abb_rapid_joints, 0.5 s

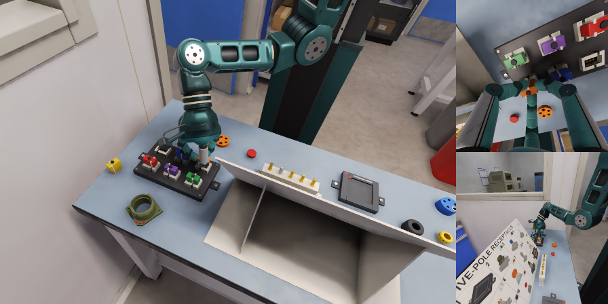R joints 47 1 94 41 -90 97, 346 -172 60, 1 2 -100, -78 -62 -2, 14, tips 0 -16 152, 13 7 151, -14 8 152. Torso joints 811. Base. Camera 678 10 547, -60 -20 -77, -40 91 7
MoveAbsJ [46.8,0.8,93.6,41.1,-90.5,96.8], vmax, fine, tool0;
g_MoveTo 13.8;
Set_thumb [0.0,-15.6,152.0];
Set_index [12.5,7.2,151.3];
Set_middle [-13.5,7.8,152.0];
Set_torso [810.9];
Set_base [0.0,0.0,0.0];

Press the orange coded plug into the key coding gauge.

MoveAbsJ [46.8,1.0,90.9,41.1,-88.6,95.2], vmax, fine, tool0;
g_MoveTo 0.2;
Set_thumb [-1.0,2.4,142.0];
Set_index [-4.5,-4.8,139.3];
Set_middle [5.5,-9.2,138.0];
